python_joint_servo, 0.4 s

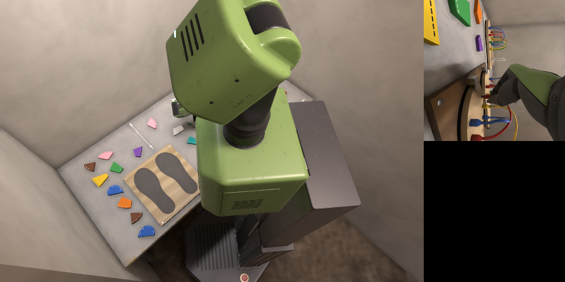R joints -8 33 41 -99 87, 7 -527 58, -77 28 -57, -47 -86 21, 0, tips 15 39 125, 16 54 126, 6 44 66, -10 42 59. Torso joints 916. Base. Camera 125 222 1105, -5 -49 -87, -100 8 1
arm.servo_j([-0.133, 0.584, 0.717, -1.721, 1.526])
arm.gripper.move(0.000)
arm.move_thumb(0.015, 0.039, 0.125)
arm.move_index(0.016, 0.054, 0.126)
arm.move_middle(0.006, 0.044, 0.066)
arm.move_ring(-0.010, 0.042, 0.059)
torso.move(0.916)
base.move(0.000, 0.000, 0.000)

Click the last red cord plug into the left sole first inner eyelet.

arm.servo_j([-0.259, 0.588, 0.923, -1.723, 1.579])
arm.move_thumb(0.015, 0.050, 0.122)
arm.move_index(0.018, 0.043, 0.123)
arm.move_middle(0.007, 0.044, 0.066)
